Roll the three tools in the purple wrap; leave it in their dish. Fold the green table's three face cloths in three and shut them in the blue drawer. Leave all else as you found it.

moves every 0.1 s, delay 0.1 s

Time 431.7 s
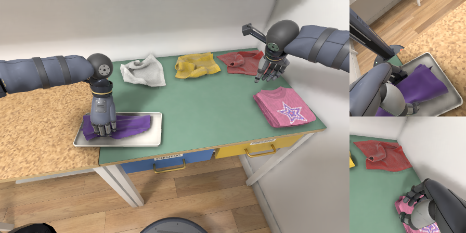C553 R582607372492600499570506571021t515529624i521565625m504565626r487565621l472567610e613546287 L436629335480592534498465594053t516487625i521418626m504419625r488421621l473423609e391554295 E505552

L501492500516503506500t501478496r500502500
L501493501516503505500
L500492502517503504500
L499492503517504503500e495495494
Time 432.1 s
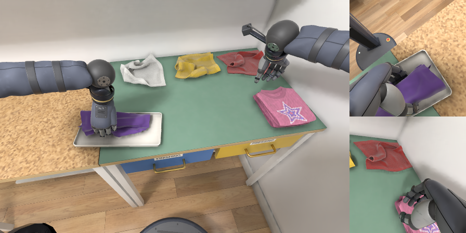C552 R582607372492600499570506571021t515529624i521565625m504565626r487565621l472567610e613546287 L436626336474581553505446584053t516487625i521418626m504419625r488421622l473423609e390553293 E505552

L500493503517504501500i500514498e492494492
L499493503517504499500
L499493502517503496500
L499494502515502494500r500503500
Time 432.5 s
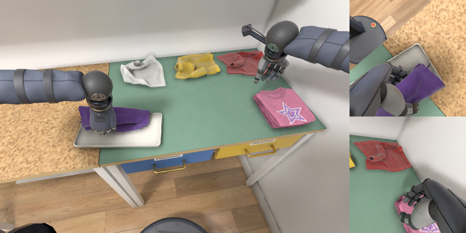C552 R582608372492600499570506571021t515529624i521565625m504565626r487565621l472567610e613546287 L436623338477562575511425565053t516486625i521418625m504419625r488421622l473423609e384552288 E505552

L499493502512502493500
L499494502509502494500
L499496501505501495500
L500499500502500495500
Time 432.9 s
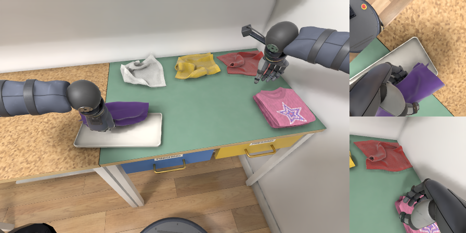C552 R582608372492600499570506571021t515529624i521565625m504565626r487565621l472567610e613546287 L436620340483551584505415552053t516486625i521418625m504419625r488421622l473423609e380553283 E505552

L500503497499500496500
L500507493496500498500
L500509492494500498500
L501510492492500498500
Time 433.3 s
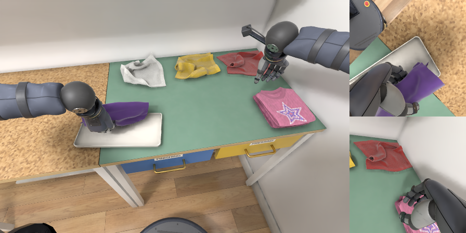C552 R582607372492600499570506571021t515529624i521565625m504565626r487565621l472567610e613546287 L436622338486554583500416555053t516486625i521418625m504419625r488421622l473423609e378554280 E505552

L501509492490499499500
L501508493488499499500
L500507494486500500500
L500506495484500500500
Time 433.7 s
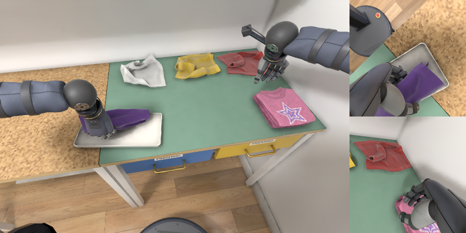C552 R582607372492600499570506571021t515529624i521565625m504565626r487565621l472567610e613546287 L436627334487568572498427568053t516486625i521418625m504419625r488421622l473423609e380554282 E505552

L500506497483499500500
L501506498483499500500r500503499
L500505499482499500500
L500506500481499499500t498513502i500495501m500500501r500499500l500498500
